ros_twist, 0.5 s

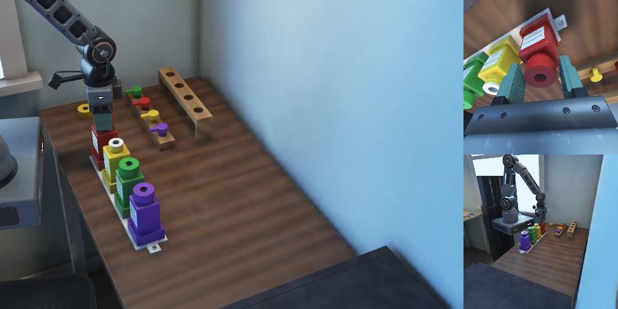R 330 117 896, 1 0 -100, 4 100 0, 51. Base. Camera 345 -1092 1728, 19 76 -62, 98 -20 5

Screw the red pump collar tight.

twist: {linear: {x: -0.001, y: 0.000, z: 0.000}, angular: {x: 0.00, y: 0.00, z: 0.27}}
gripper: {position: 0.036}
cmd_vel: {linear: {x: 0.000, y: 0.000}, angular: {z: 0.000}}
